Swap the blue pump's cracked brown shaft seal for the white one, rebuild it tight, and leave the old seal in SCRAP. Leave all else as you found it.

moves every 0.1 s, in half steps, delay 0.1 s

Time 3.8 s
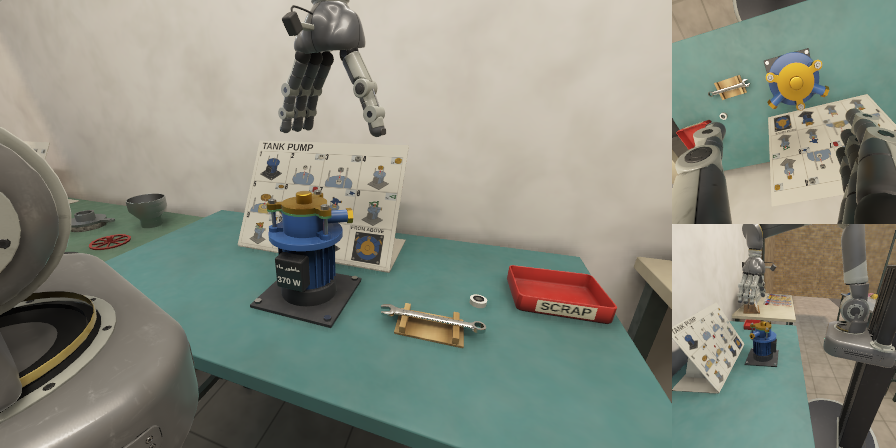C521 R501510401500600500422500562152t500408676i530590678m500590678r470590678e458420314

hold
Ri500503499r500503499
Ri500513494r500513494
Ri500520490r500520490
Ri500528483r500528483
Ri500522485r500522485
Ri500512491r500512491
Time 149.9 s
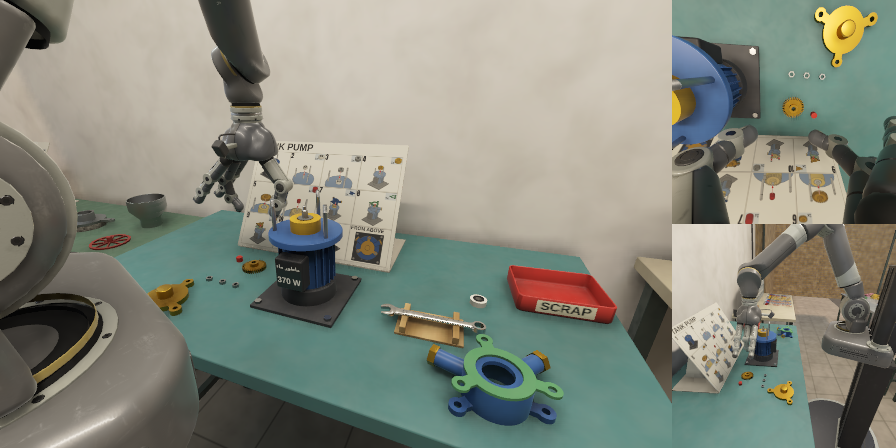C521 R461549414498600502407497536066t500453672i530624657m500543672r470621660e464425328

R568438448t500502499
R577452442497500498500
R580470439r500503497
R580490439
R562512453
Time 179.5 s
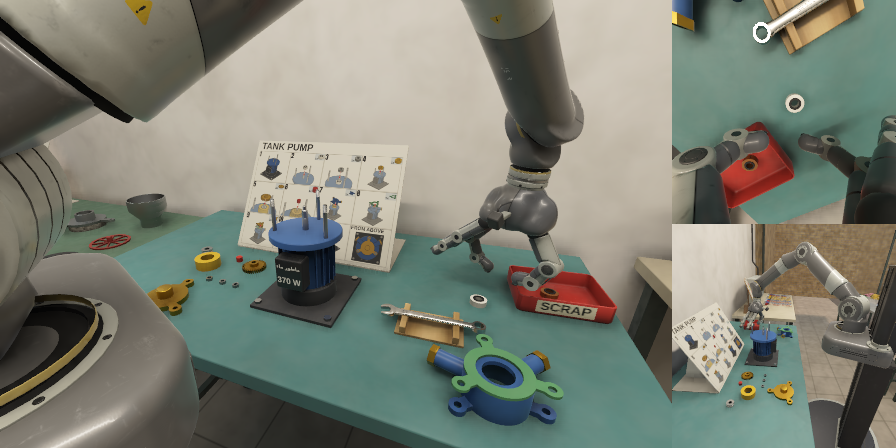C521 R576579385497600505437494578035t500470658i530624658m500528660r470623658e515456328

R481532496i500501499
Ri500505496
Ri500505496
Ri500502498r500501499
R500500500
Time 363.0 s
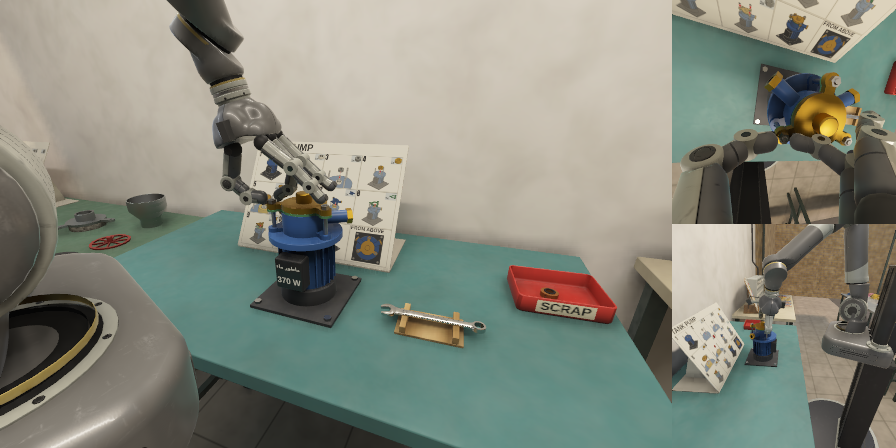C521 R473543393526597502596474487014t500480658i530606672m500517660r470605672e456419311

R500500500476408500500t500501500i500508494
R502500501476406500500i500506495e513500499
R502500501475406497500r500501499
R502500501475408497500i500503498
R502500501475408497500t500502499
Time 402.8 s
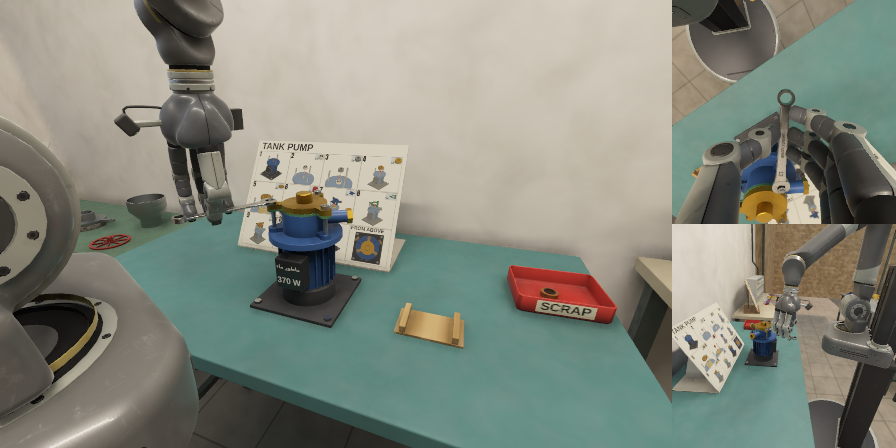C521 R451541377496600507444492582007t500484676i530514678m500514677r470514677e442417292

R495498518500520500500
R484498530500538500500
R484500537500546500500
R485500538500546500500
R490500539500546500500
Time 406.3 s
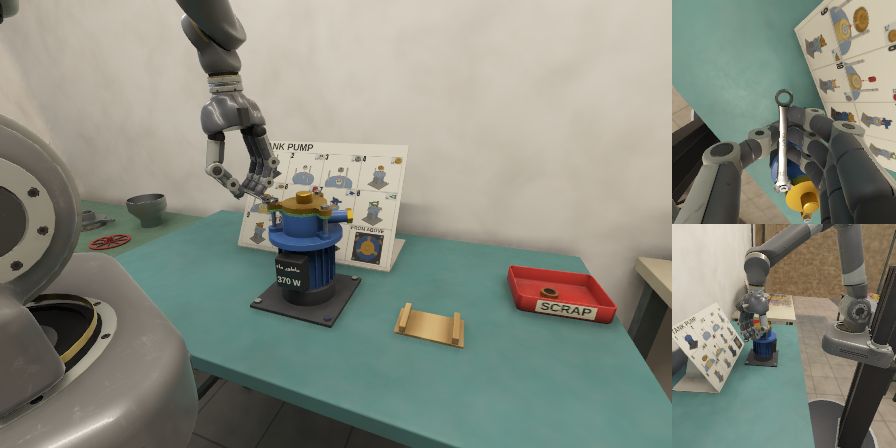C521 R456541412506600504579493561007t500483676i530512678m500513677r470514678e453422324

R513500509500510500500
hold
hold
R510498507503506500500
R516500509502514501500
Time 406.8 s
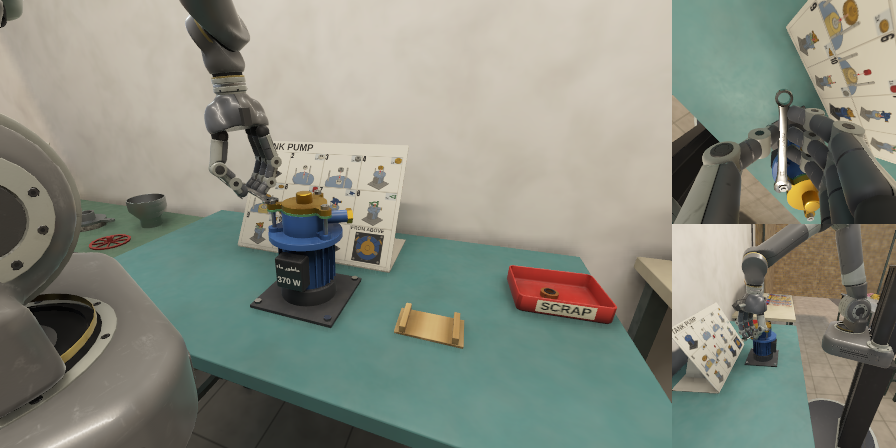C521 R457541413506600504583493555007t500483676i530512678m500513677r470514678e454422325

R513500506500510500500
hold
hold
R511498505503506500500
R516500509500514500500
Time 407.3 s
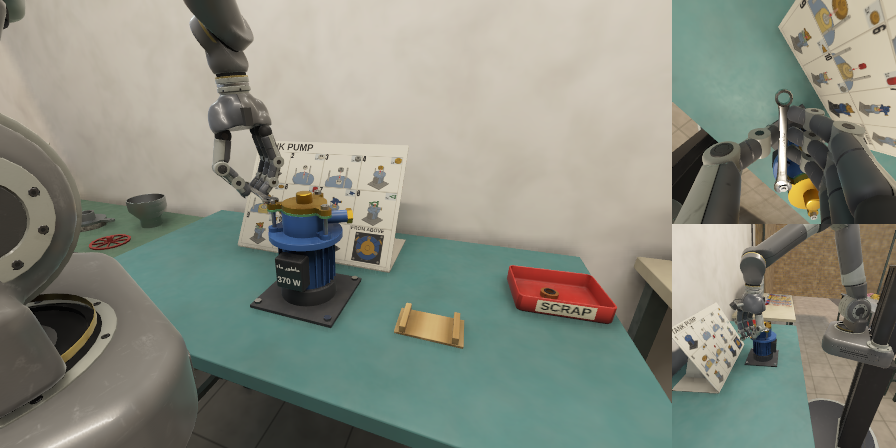C521 R458541414506600503586493551007t500483676i530512678m500513677r470514678e454423326

R514500508500510500500
hold
hold
hold
R511500505501506498500
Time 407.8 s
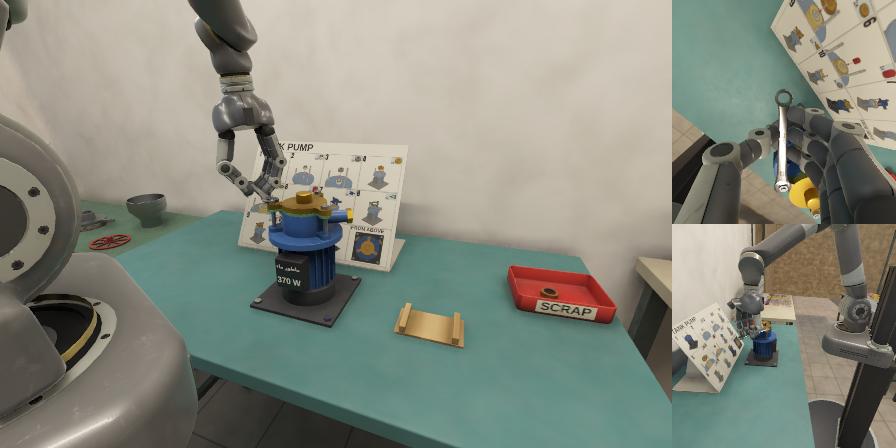C521 R460541415506600503589493546007t500483676i530512678m500513677r470514678e455423327

R515498506501512498500
R513500506500510500500
R509500504i500488495r500485493
hold
hold
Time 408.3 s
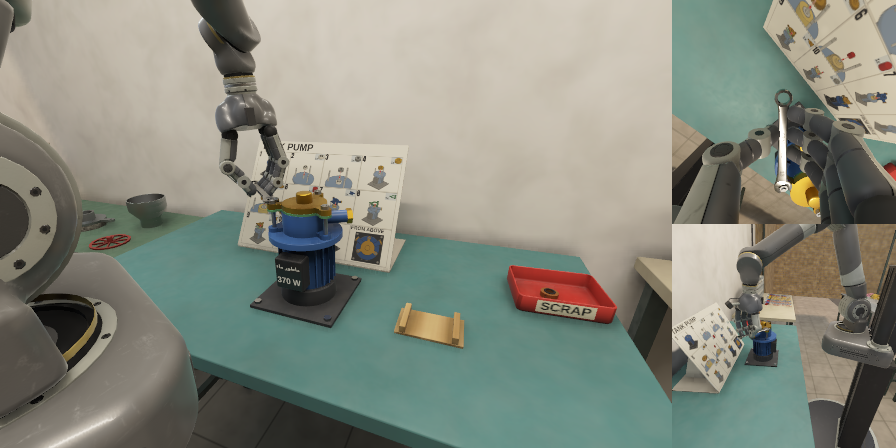C521 R461541416507600502591493540007t500483676i530512678m500513677r470514678e455424328

R512498504503506500500
R517498507503512500500
R515500506500510500500
hold
hold
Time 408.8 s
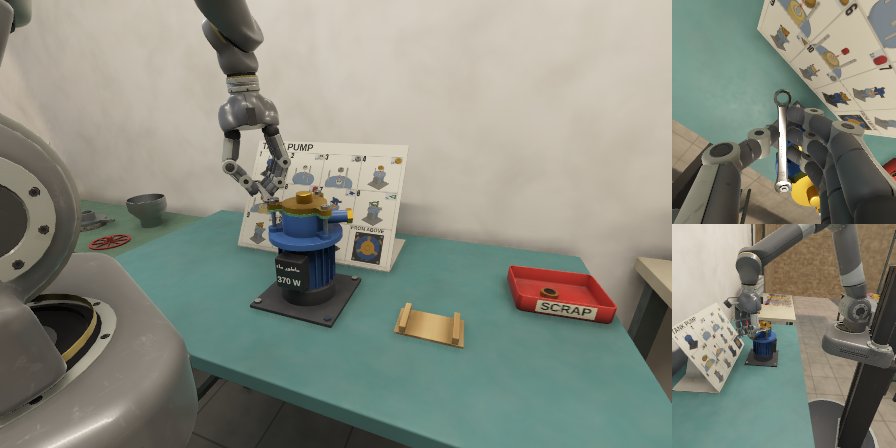C521 R462541416507600502593493535007t500482676i530511678m500513677r470514678e455424329

Rt500526487i500490496m500490496
R506498502501498498500
R497498498501486498500
R489500492501476498500
R489500492500482500500
Ri500486494
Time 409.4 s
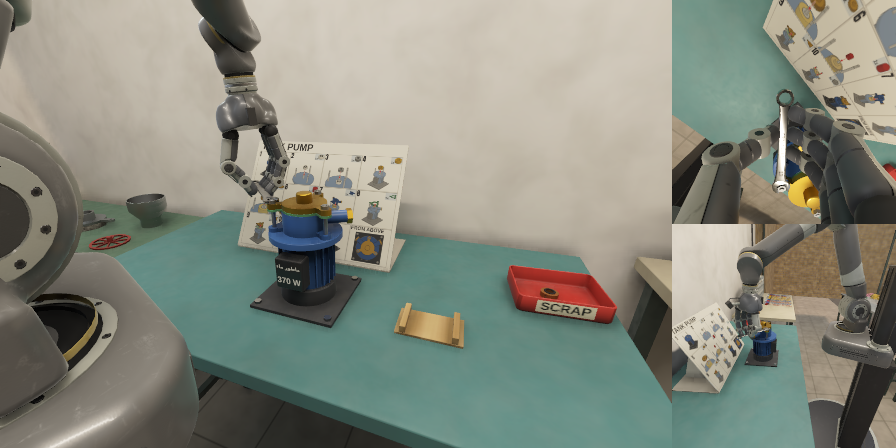C521 R461541416507600503590492544007t500483676i530513678m500513677r470513677e455423327

hold
hold
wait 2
R498498499
hold
hold
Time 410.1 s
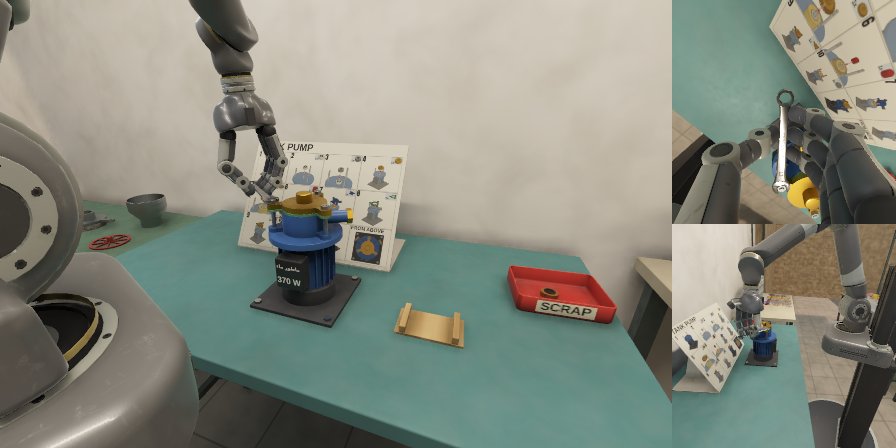C521 R460541415507600503588493546007t500483676i530513678m500513677r470513677e454423327

R500500500
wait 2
R496500502
R493498507
R490498510
R489498512
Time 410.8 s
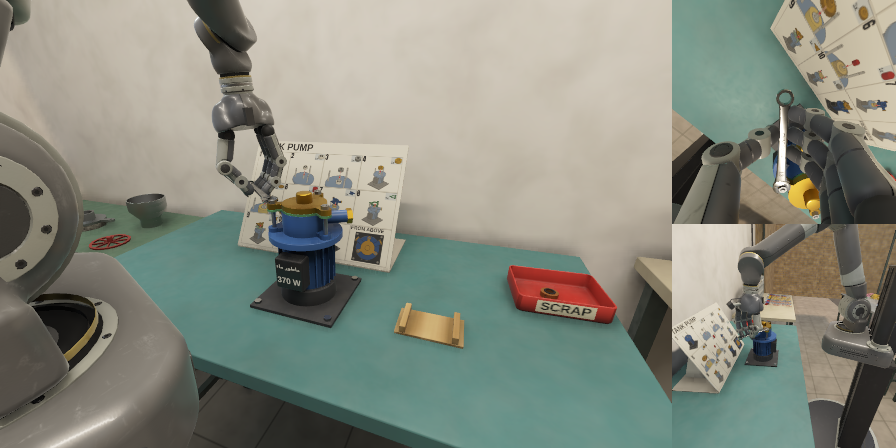C521 R459541416507600503588493546007t500483676i530513678m500513677r470514677e454423328

R490494510
R493488507
R498476506500492500500
R504466505500478500500
R505474503500456500500
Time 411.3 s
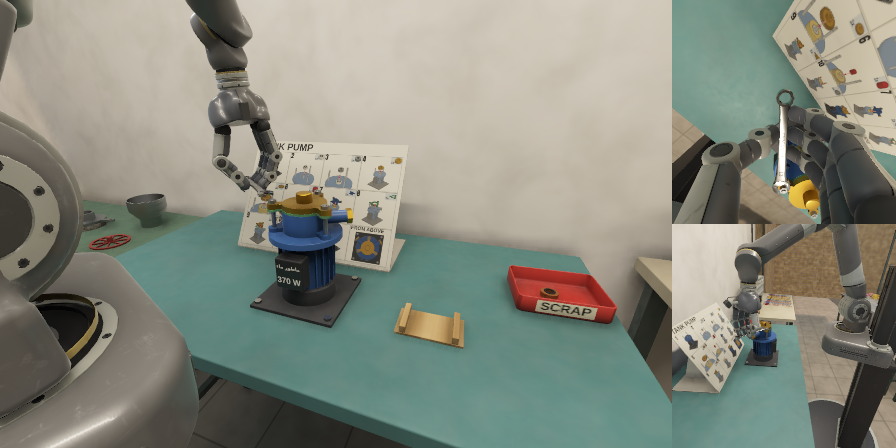C521 R457538419507600503587493549007t500483676i530513678m500513677r470514677e454424328

R506488499499436502500
R511502495499428502500
R517510493500432500500
R515522493500452500500
R510530497500476500500
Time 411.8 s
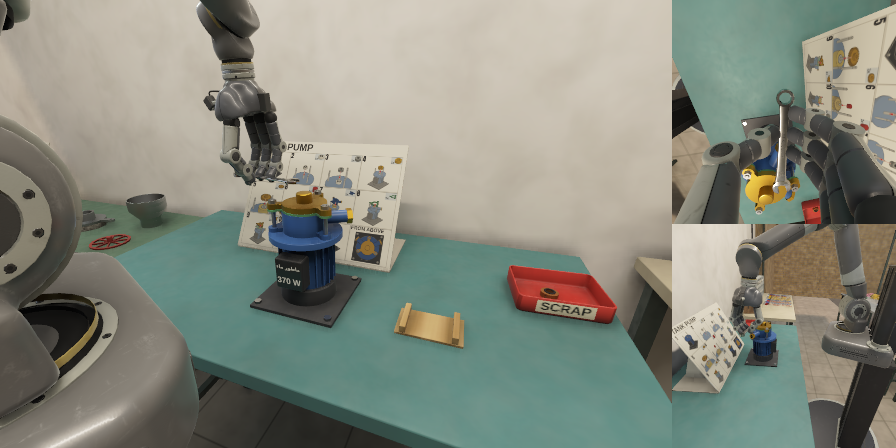C521 R460536418503600506543493590007t500483676i530513678m500513677r470514677e457423326

R506522499500492500500
hold
hold
hold
R500500500
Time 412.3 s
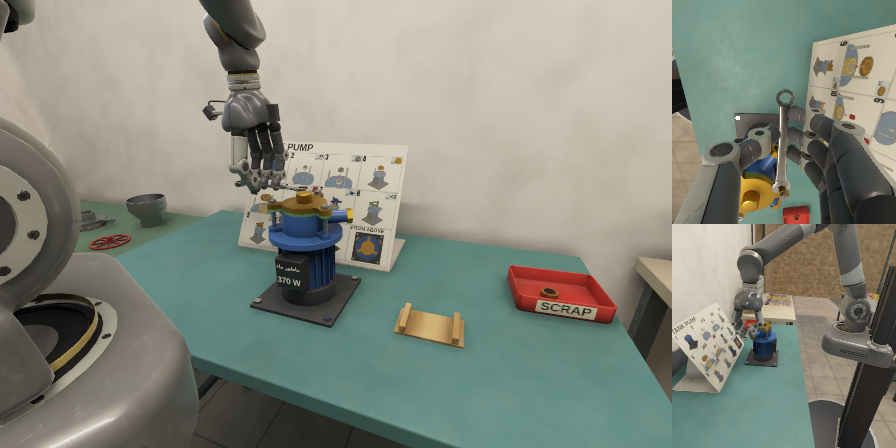C521 R461540418503600506537493593007t500483676i530513678m500513677r470514677e458423327

hold
R500500500500498500500
R500500500
hold
hold
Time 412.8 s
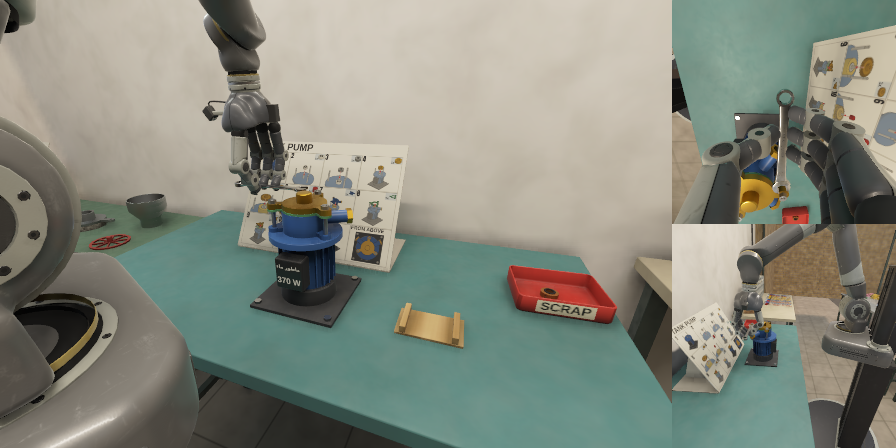C521 R461540418503600506537493593007t500483676i530513678m500513677r470514677e458423327

hold
hold
R502498501
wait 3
R508502496
R516504491
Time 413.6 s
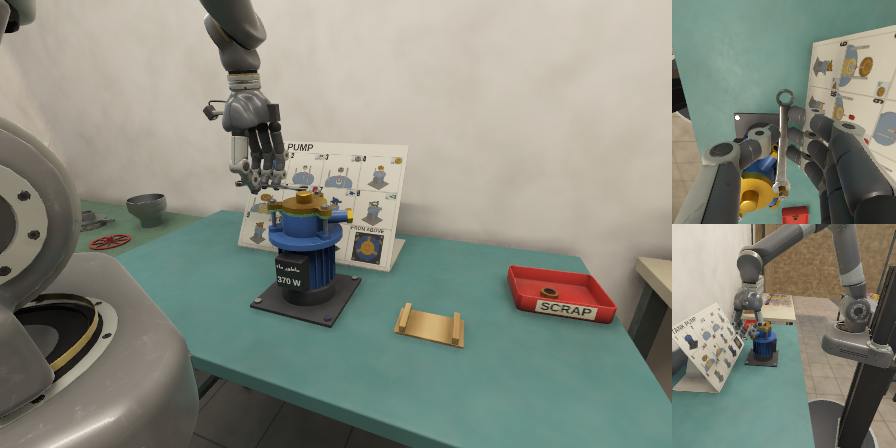C521 R461540418503600506536493593007t500483676i530513678m500513677r470514677e458423327

R517504490
R513502492
R510500497
R507500500i500486494r500486495
R507500505501504498500
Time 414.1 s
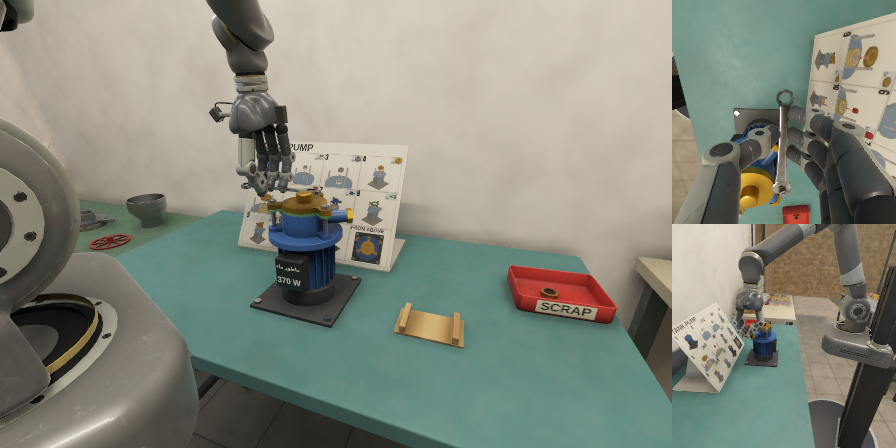C521 R465541416503600506537493593007t500483676i530513678m500513677r470514677e459423326

R506500512501508498500
R509500521500518500500
R513500526500528500500
R515500528500530500500
R516500526500528500500
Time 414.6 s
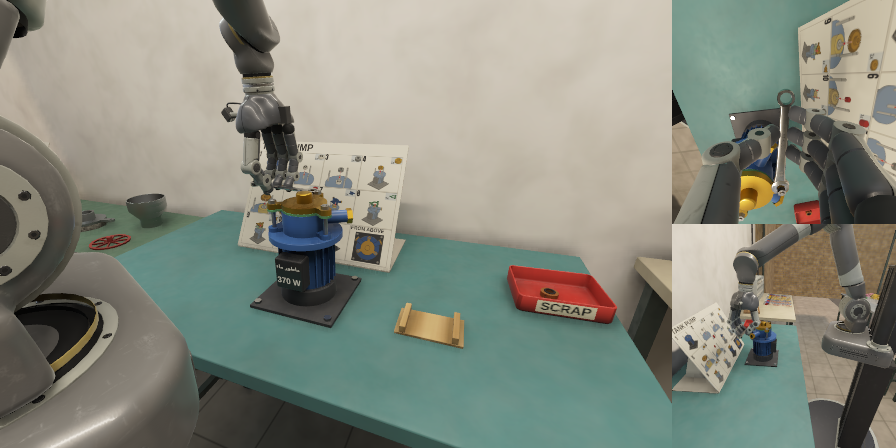C521 R469541422504600506554493584007t500483676i530514678m500513677r470513678e460425331

R515500518500522500500
R513500509501514498500
R513498502501508498500
R511498498500504500500
R508500499500502500500
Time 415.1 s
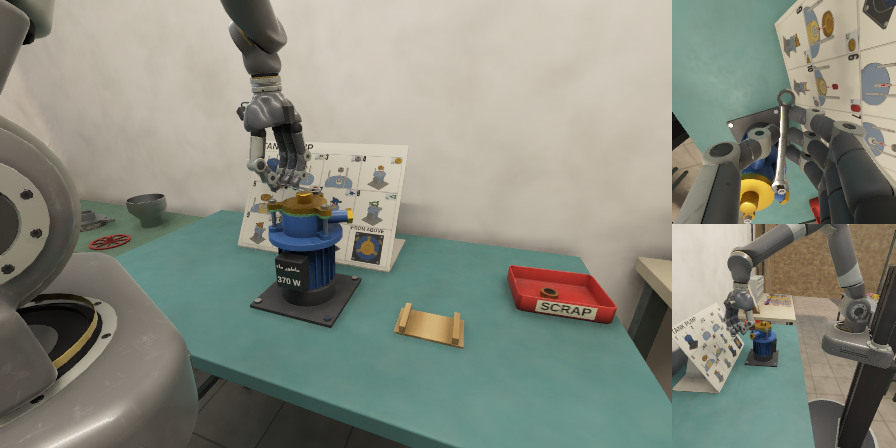C521 R471541424505600505565492576007t500483676i530514678m500513677r470513678e460427333

hold
hold
hold
R505500496
R508500496500504500500
R519500508500520500500
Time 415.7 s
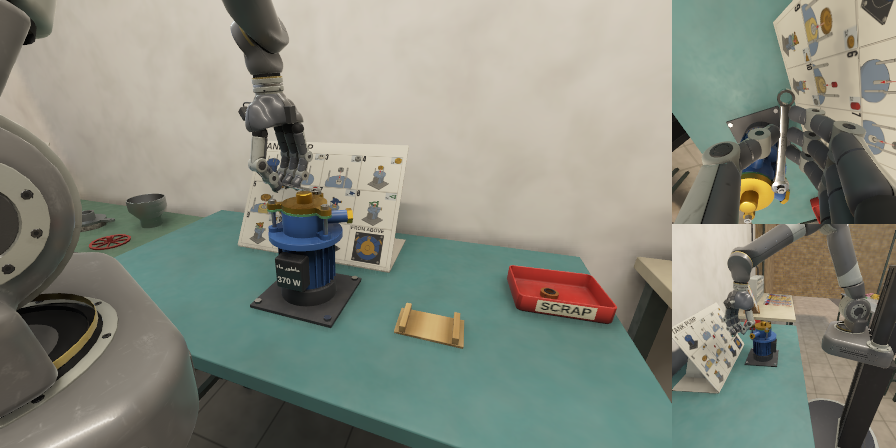C521 R472541424505600505566492575007t500483676i530514678m500513677r470513678e460426333

R532500520500538500500
R540500523500546500500
R544500521500546500500
R545500517500546500500
R547500513498548499500
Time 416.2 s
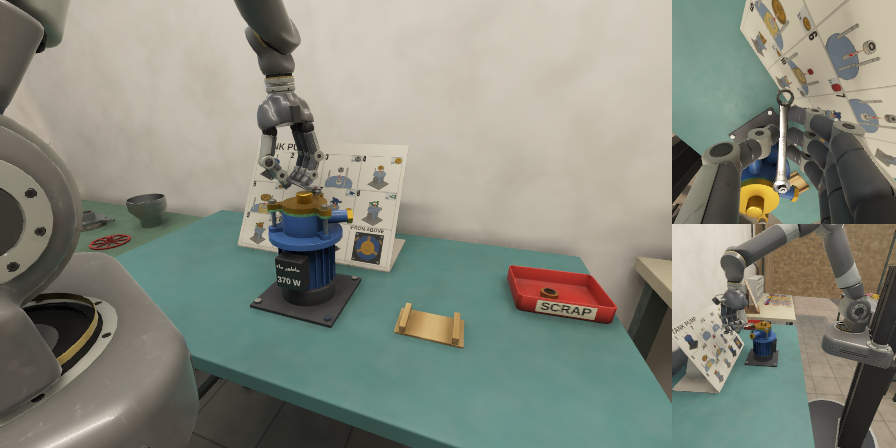C521 R478541430506600504586493550007t500483676i530513678m500513677r470513678e461429339

R548500509500548497500
R548502504501548498500
R549500500500548500500
R549500496500548500500
R550502491500548500500
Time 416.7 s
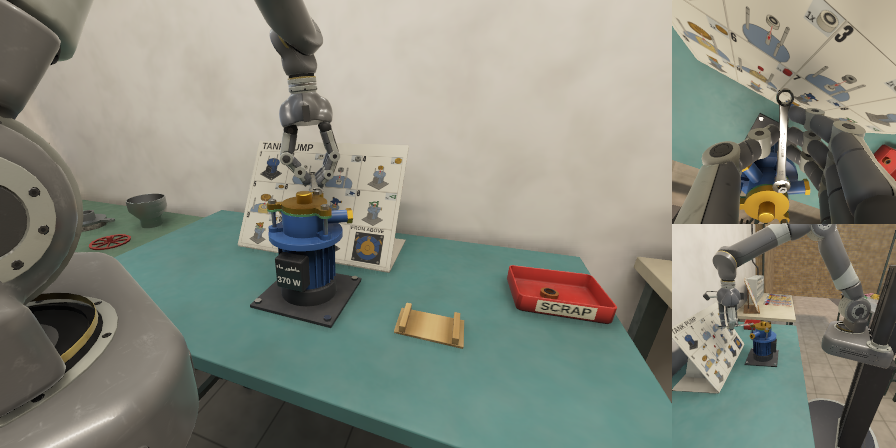C521 R490541434507600500599493507007t500483676i530513678m500513677r470513678e463433345

R545500488500544500500
R531500487498528499500
hold
hold
hold
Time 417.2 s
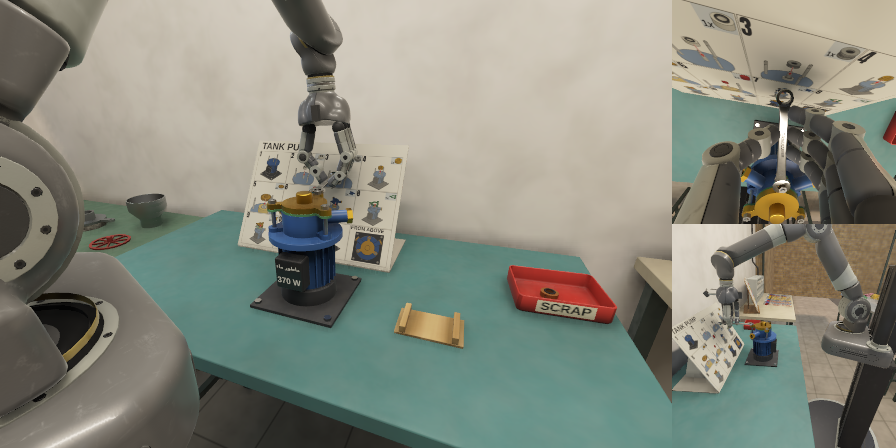C521 R498541433507600498597493477007t500483676i530513678m500513677r470513678e465435347

R516500487500512500500
R526500484500526500500
R530502482500530500500
R528502481498528499500
R519500484498518499500
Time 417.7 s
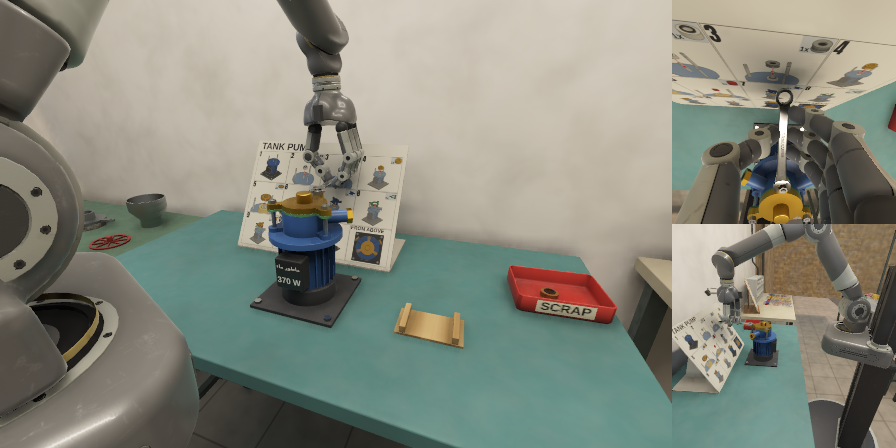C521 R502541432507600498592493461007t500483676i530512678m500513677r470513678e465436347

hold
R505500489
hold
R506500487499504502500
R513500485499512502500
R517502483498518499500i500488494r500486493
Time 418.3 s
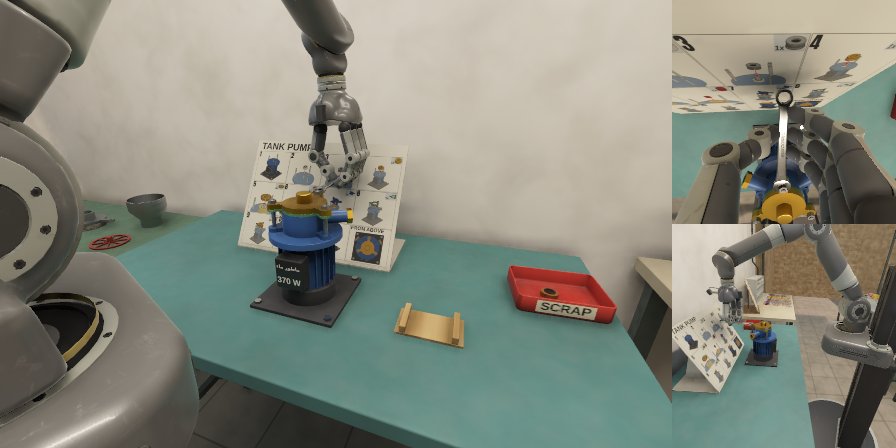C521 R504541432506600497589493455007t500483676i530512678m500513677r470513678e466436347

R513500485498514499500
R506500487
hold
hold
R510500485500510500500
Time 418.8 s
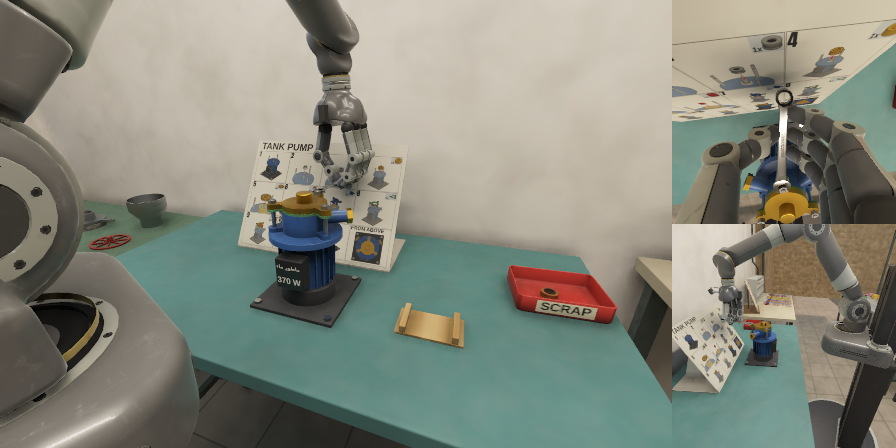C521 R505541431506600496586493449007t500483676i530512677m500513677r470513677e466436348

R515500481500516500500
R513500482497512500500
hold
hold
hold
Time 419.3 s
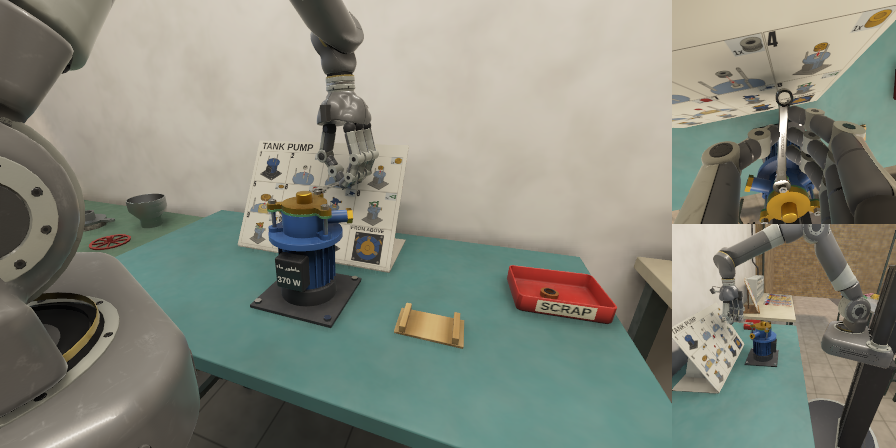C521 R507541430506600496582493443007t500483676i530512677m500513677r470513677e466436348

R509500484500510500500
R514502480500516500500
R513500482498512499500
hold
hold
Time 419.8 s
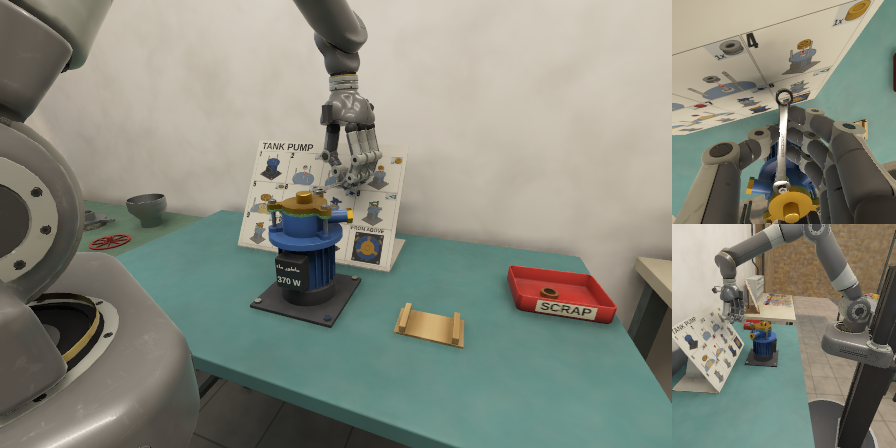C521 R509541428506600496577493436007t500483676i530512677m500513677r470513677e466436347

R506500485499508502500
R511500481499514502500
R510502482498512499500
hold
hold
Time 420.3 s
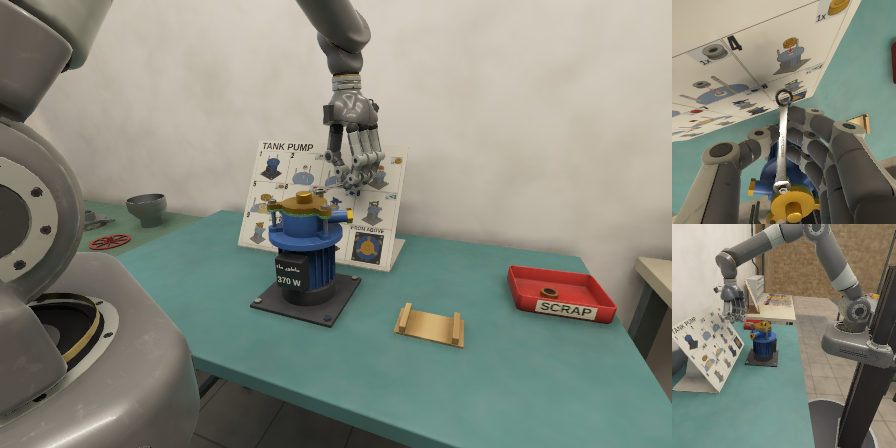C521 R510541427505600496572493431007t500483676i530512677m500513677r470513677e466436347

R507500483499508502500i500489496
R509500480499514502500
R508500481
R502500487498504499500
R501500488
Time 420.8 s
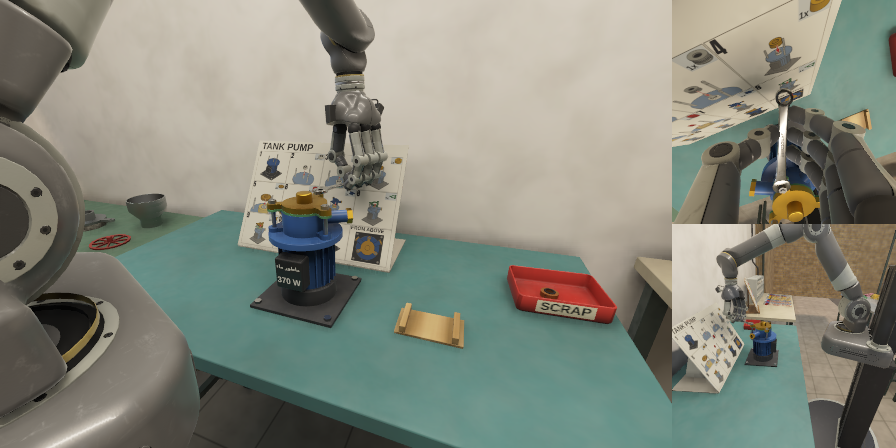C521 R511541426505600495568493427007t500483676i530512678m500513677r470513677e467436347

hold
R501500488499502502500
R506500485499510502500
R509500480497514500500
R507500480497510500500
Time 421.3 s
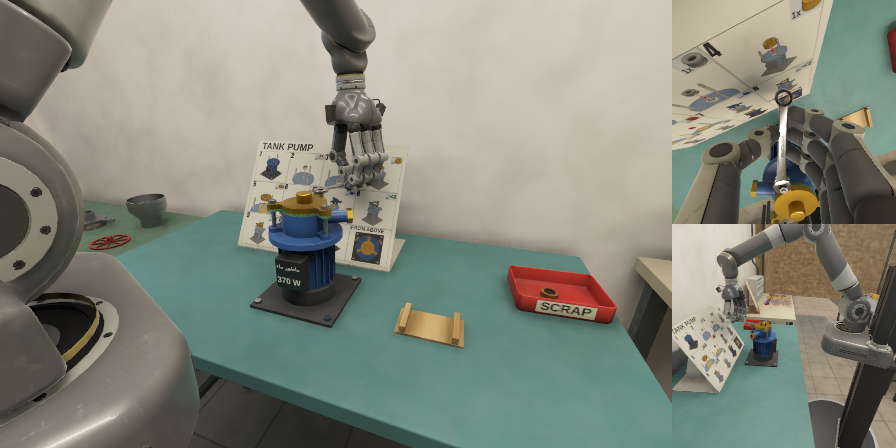C521 R512541426505600495565493424007t500483676i530512678m500513677r470514677e467436347

hold
hold
hold
R504502483498510499500
R507500480498516499500
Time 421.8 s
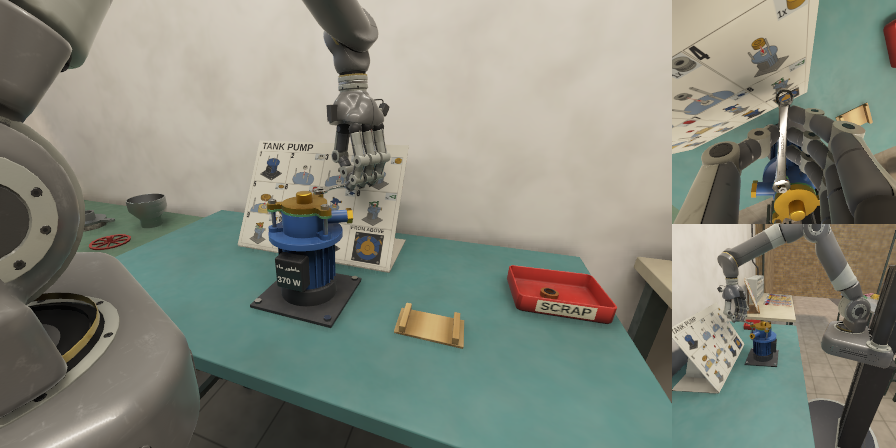C521 R513541424505600495561493421007t500483676i530512678m500513677r470513677e466435346

R505500482499510502500
hold
hold
hold
R501500484497508500500
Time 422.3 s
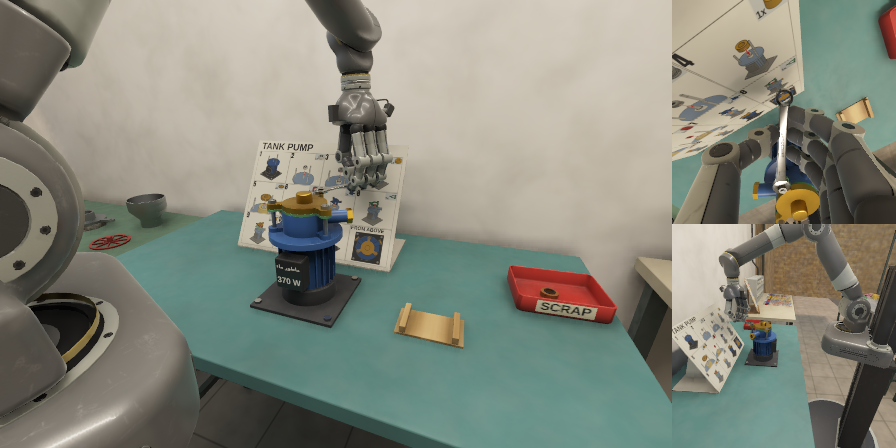C521 R514541423504600495557493418007t500483676i530512678m500513677r470513677e467435346

R505500479497516500500
R504500481
R501500484500504500500
hold
hold
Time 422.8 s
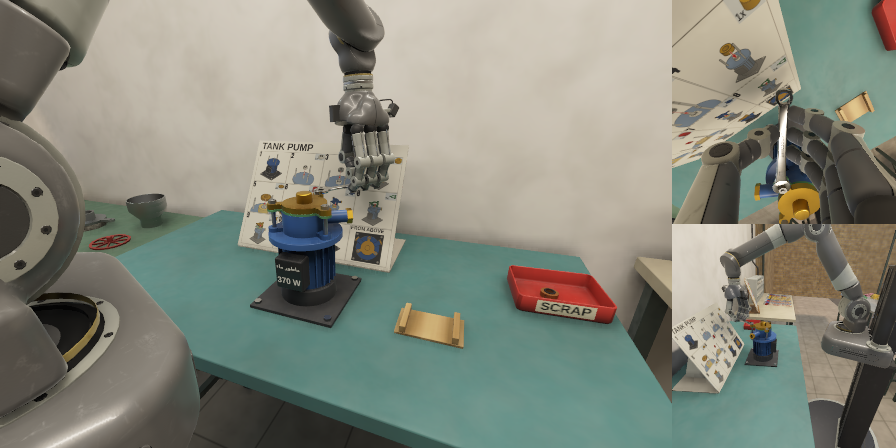C521 R515541422504600495552493415007t500482676i530512678m500513677r470513677e467435346

hold
R501500484497508500500
R504500481499516502500
R503500482499512502500
hold
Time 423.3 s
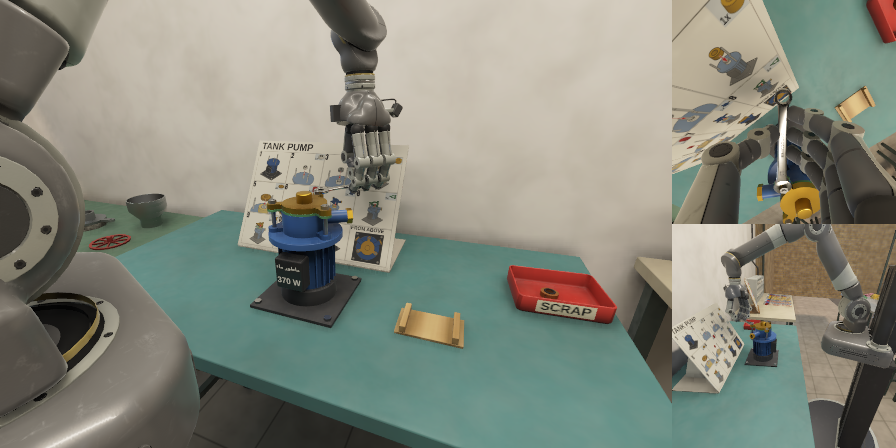C521 R516541420503600495546494411007t500482676i530512678m500513677r470513677e467435345

hold
hold
R501500484497508500500
R502500480497512500500
R501502481499510502500
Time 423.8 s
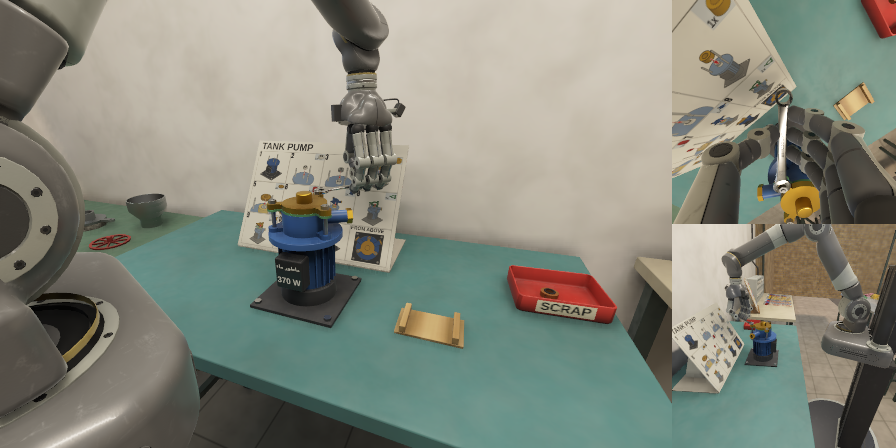C521 R516541420503600494542493410007t500482676i530512678m500513677r470513677e467435345

hold
R498500489
hold
hold
R499500484498508499500
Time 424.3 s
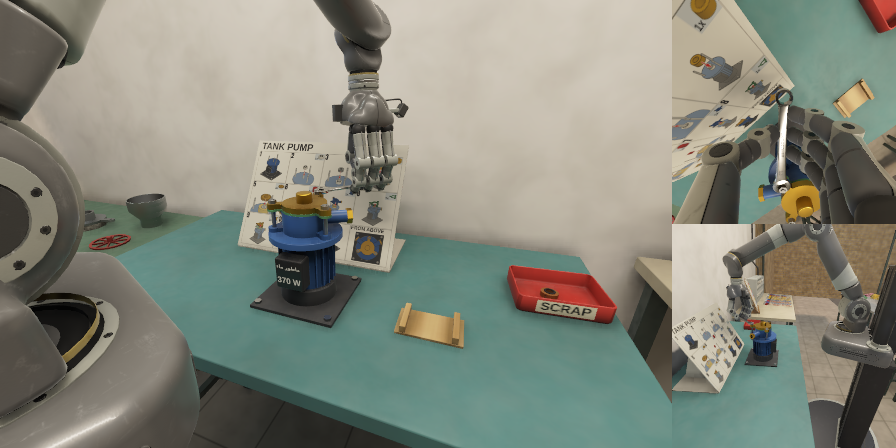C521 R517541419503600494539493408007t500482676i530512678m500513677r470513677e467434345

R502500480498514499500
R501500481499512502500
hold
hold
hold
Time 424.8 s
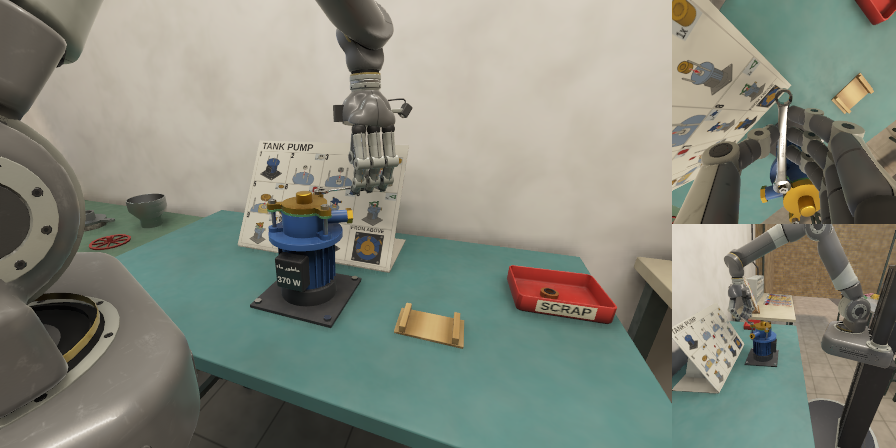C521 R518541417503600494533493406007t500482676i530512678m500513677r470513677e466434344

R499500484499508502500
R500500478499514502500
hold
R498500486497504500500
hold
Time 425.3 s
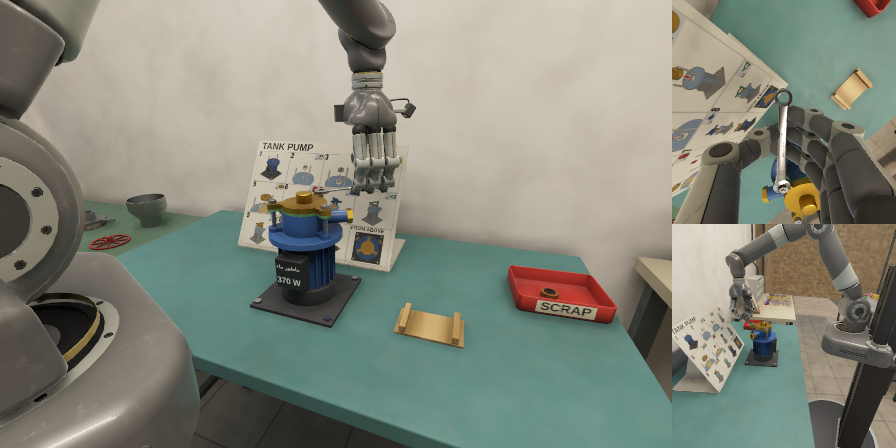C521 R518541415502600494527494404007t500482676i530512678m500513677r470513677e466433343

hold
R499500484499508502500
R499500480499514502500
R498500482
hold
